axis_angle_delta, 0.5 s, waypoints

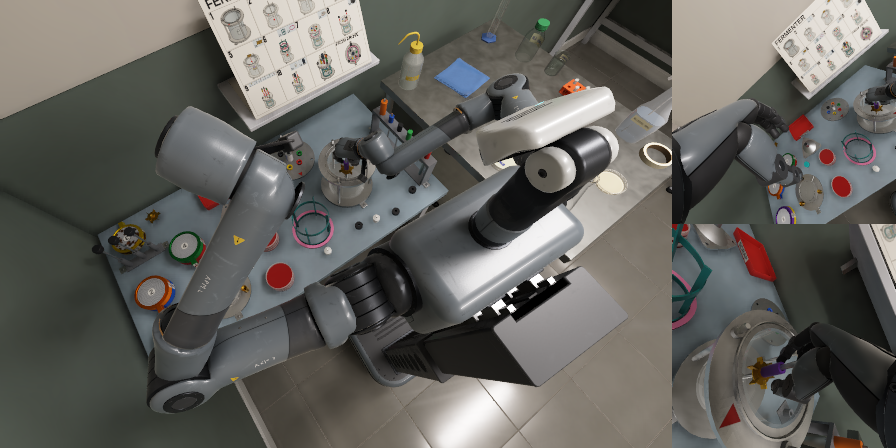R 535 -44 151, 17 -24 -95, 85 53 2, 12, tips 16 27 123, 25 66 125, 6 44 78, -13 40 66. L 332 298 606, 0 0 -100, -100 0 0, 59, tips 17 -9 124, 27 -84 125, 6 -85 125, -16 -86 121. Base. Camera 8 293 1043, 35 -19 -92, -51 -86 -2

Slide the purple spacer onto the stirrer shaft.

right position: -0.2 0.1 1.2; rotation: -0.90 -0.34 0.28 0.2; gripper: 1.2; thumb: 0.0 0.0 0.0; index: 0.0 -0.1 0.0; middle: 0.0 0.1 0.3; ring: 0.0 0.0 0.1
left position: 0.0 0.1 0.0; rotation: -0.94 -0.19 0.28 0.1; gripper: 6.0; thumb: 0.0 0.0 0.0; index: 0.0 0.0 0.0; middle: 0.0 -0.1 0.0; ring: 0.0 0.0 0.0
base: 0.0 0.0 0.0
